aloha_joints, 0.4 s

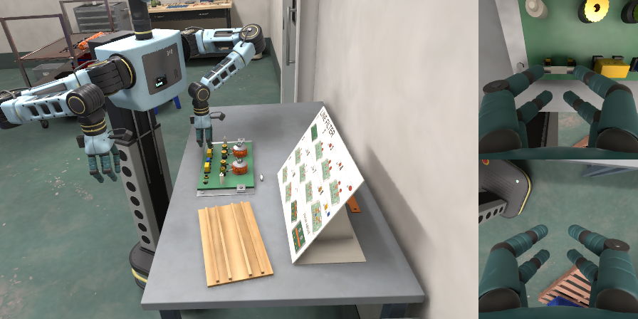R joints 102 125 -91 137 -88 101 -110, 240 -442 199, 1 0 -100, 54 -84 0, 24, tips 19 -20 131, 19 20 131, -19 20 131, -19 -20 131. L joints 97 16 -123 134 -107 64 57, 229 46 45, 0 1 -100, 46 -89 -1, 33, tips 19 25 131, 19 -24 131, -19 -15 129, -19 15 129. Torso joints 752. Base. Camera 966 -953 713, -43 74 -53, 88 47 -6
[1.695, 0.287, -2.141, 2.345, -1.867, 1.117, 1.001, 0.30, 0.019, 0.025, 0.131, 0.019, -0.024, 0.131, -0.019, -0.015, 0.129, -0.019, 0.015, 0.129, 1.781, 2.177, -1.593, 2.390, -1.544, 1.756, -1.924, 0.21, 0.019, -0.020, 0.131, 0.019, 0.020, 0.131, -0.019, 0.020, 0.131, -0.019, -0.020, 0.131, 0.752, 0.000, 0.000, 0.000]

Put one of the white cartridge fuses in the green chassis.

[1.689, 0.285, -2.148, 2.338, -1.876, 1.114, 0.999, 0.17, 0.019, 0.019, 0.129, 0.019, -0.015, 0.128, -0.019, -0.015, 0.129, -0.019, 0.015, 0.129, 1.781, 2.177, -1.593, 2.390, -1.544, 1.756, -1.923, 0.21, 0.019, -0.020, 0.131, 0.019, 0.020, 0.131, -0.019, 0.019, 0.131, -0.019, -0.019, 0.131, 0.752, 0.000, 0.000, 0.000]
